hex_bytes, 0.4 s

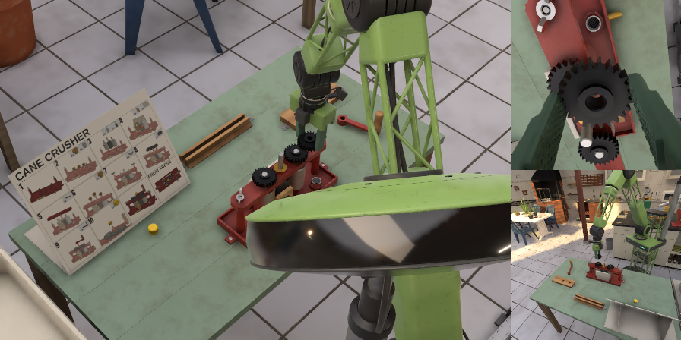R 146 1284 1257, 0 100 1, 68 0 -73, 56. Base. Camera 1499, 0 74 67, 100 -1 0

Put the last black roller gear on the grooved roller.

4ED6C678A7F47F38BE92F800800800
